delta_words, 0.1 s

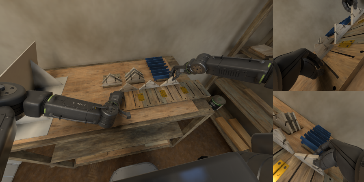R 226 446 479, -18 98 -2, -21 -2 98, 5, tips 13 30 104, 23 47 105, 3 47 105, -9 36 48, -19 35 44. L -88 489 346, 3 90 43, -7 43 -90, 7, tips 13 -29 104, 20 -49 105, 6 -49 105, -8 -34 55, -18 -33 50. Base. Head -11 50. Camera 526, 0 77 64, 100 0 0

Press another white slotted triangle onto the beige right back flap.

R left 1 down 11 tipaway 0 close 5t508546464i492476485m500477484r500500500l500500499 L down 4 near 1 tipaway 0 open 18t502518502i500500500m500500500l500501500 B500500500
